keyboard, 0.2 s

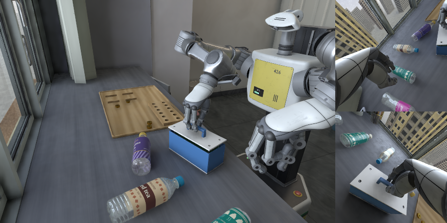R 103 390 694, -1 100 -1, -75 -1 -66, 8, tips 17 39 134, 26 64 135, 7 64 135, -11 46 60. L 208 289 361, 0 100 0, 100 0 -3, 24, tips 15 -31 134, 26 -70 135, 7 -71 136, -11 -43 71. Base. Camera 521, 0 43 90, 100 0 0

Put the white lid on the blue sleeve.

R> d1 f5 x8 L> x1
